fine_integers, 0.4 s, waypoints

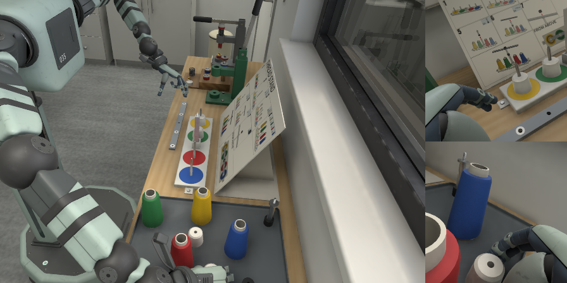R 576 -451 787, 2 51 -86, 99 8 7, 30, tips 13 18 104, 20 61 105, 6 61 105, -8 34 51. L 381 222 840, 6 -50 -86, -100 1 -7, 81, tips 13 11 103, 20 -89 104, 5 -89 105, -8 -34 56. Base. Camera 558 -787 1430, -1 78 -62, 100 6 7
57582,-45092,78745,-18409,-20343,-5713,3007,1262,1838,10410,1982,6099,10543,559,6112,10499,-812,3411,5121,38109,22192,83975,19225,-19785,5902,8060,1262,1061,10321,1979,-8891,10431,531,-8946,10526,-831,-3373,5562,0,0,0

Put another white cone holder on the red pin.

57608,-45161,79437,-18408,-20342,-5713,1503,1362,3398,10043,1878,5261,10409,539,5275,10286,-811,3410,4807,38114,22167,83981,19218,-19773,5905,8060,1259,1026,10333,1987,-8897,10428,537,-8948,10526,-842,-3329,5559,-2,-3,2
